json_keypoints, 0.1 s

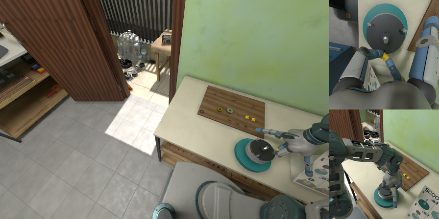R 384 -224 945, 0 0 -100, 84 -55 0, 15, tips 0 -16 157, 118 0 144, 0 19 157, -121 0 141. Base. Camera 5 193 1542, 51 23 -83, 41 -91 0
{"arm": {"points": [383.9, -224.4, 1065.4, 368.8, -214.5, 945.4, 398.4, -233.9, 945.3], "thumb": [0.0, -15.8, 157.0], "index": [117.8, 0.0, 143.6], "middle": [0.0, 18.6, 157.1], "ring": [-120.8, 0.0, 141.1]}, "base": [0.0, 0.0, 0.000]}

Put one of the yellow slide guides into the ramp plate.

{"arm": {"points": [386.0, -214.7, 1064.3, 372.5, -205.9, 944.4, 399.0, -223.1, 944.3], "thumb": [0.0, -14.6, 156.5], "index": [117.7, 0.0, 143.7], "middle": [0.0, 16.2, 155.6], "ring": [-121.2, 0.0, 140.9]}}
